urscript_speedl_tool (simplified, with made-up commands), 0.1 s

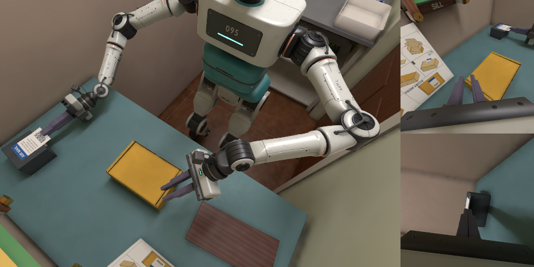R -553 714 378, -67 10 -74, 6 100 7, 0. L -65 626 137, -72 66 -21, -27 1 96, 20. Base. Camera 794, 5 88 48, 100 -6 0

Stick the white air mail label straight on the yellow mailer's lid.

right: speedl(in_tool([0.003, -0.081, -0.038, 0.00, 0.00, 0.00]), a=5)
right: rq_move(255)
left: speedl(in_tool([0.000, 0.000, 0.000, 0.00, 0.00, 0.00]), a=5)
left: rq_move(214)
set_base([0.000, 0.000, 0.00])
